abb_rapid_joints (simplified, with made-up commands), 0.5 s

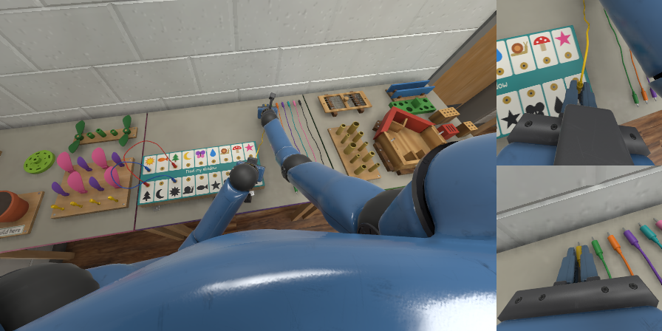R joints 0 34 42 -32 -18 -143, 799 -256 18, 85 -17 -50, -20 -98 0, 12. L joints -50 1 120 -13 -88 19, 408 -101 114, 51 -27 -82, -46 -89 0, 11. Torso joints 603. Base. Camera 92 -13 769, 45 -9 -89, -20 -98 0
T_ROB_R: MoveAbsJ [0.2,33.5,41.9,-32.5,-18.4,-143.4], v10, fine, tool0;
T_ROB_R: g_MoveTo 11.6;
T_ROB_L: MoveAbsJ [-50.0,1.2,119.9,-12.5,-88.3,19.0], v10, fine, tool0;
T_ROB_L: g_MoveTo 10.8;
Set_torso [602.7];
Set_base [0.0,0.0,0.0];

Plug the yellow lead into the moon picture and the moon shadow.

T_ROB_R: MoveAbsJ [-1.2,33.3,45.2,-31.7,-24.2,-141.2], v30, fine, tool0;
T_ROB_R: g_MoveTo 0.0;
T_ROB_L: MoveAbsJ [-49.4,-0.5,122.0,-12.6,-87.7,20.8], v20, fine, tool0;
T_ROB_L: g_MoveTo 0.0;
